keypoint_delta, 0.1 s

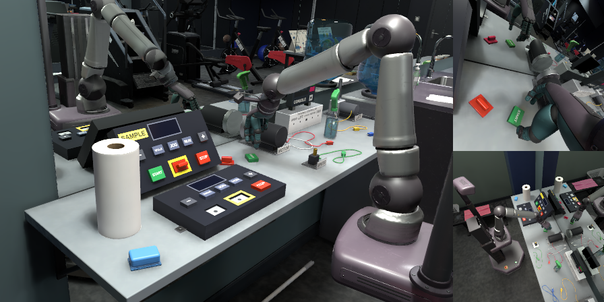R 111 447 1247, 0 100 0, -25 0 97, 56, tips 15 12 124, 23 82 126, 6 82 125, -10 40 66, -22 39 60. Base. Camera 514, 2 36 93, 100 -5 0

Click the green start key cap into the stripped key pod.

R500536500498499505501499497t500503500i500497500m500497500r500500500l500500500 B500500500
